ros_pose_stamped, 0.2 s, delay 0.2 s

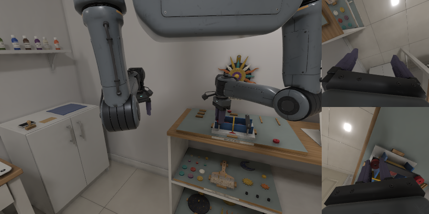R 337 -223 99, 0 0 -100, 100 7 0, 24. L 359 200 148, 0 0 -100, -50 87 0, 94. Base. Camera -407 141 456, 94 -6 -33, -8 -100 -4
right_pose: {position: {x: 0.3374, y: -0.2228, z: 0.0992}, orientation: {x: 0.680, y: 0.733, z: 0.002, w: 0.000}}
right_gripper: {position: 0.0242}
left_pose: {position: {x: 0.3593, y: 0.2002, z: 0.1481}, orientation: {x: 0.258, y: -0.966, z: 0.000, w: 0.002}}
left_gripper: {position: 0.0940}
base: {forward: 0.0000, left: 0.0000, turn_left: 0.000}

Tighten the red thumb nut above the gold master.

right_pose: {position: {x: 0.3376, y: -0.2228, z: 0.0992}, orientation: {x: 0.928, y: 0.373, z: -0.003, w: -0.003}}
right_gripper: {position: 0.0001}
left_pose: {position: {x: 0.3593, y: 0.2003, z: 0.1481}, orientation: {x: 0.258, y: -0.966, z: 0.000, w: 0.002}}
